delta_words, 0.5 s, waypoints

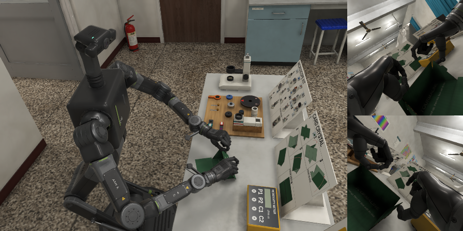R 183 1035 853, 62 71 35, 61 -71 35, 41, tips 15 9 117, 15 85 118, 6 43 74, -10 40 66, -21 39 60. L 175 1028 961, 53 70 -48, -52 71 47, 0, tips 17 -42 104, 19 -53 107, 7 -43 68, -10 -41 61, -21 -40 55. Base. Camera 1119, -6 63 78, 100 9 0

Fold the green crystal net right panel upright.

R left 1 up 1 away 5 tipaway 0 open 1t500499500m500500500l500500500 L left 1 down 4 near 1 tipaway 0t500503501i500502499m500500500r500500500l500500500 B500500500
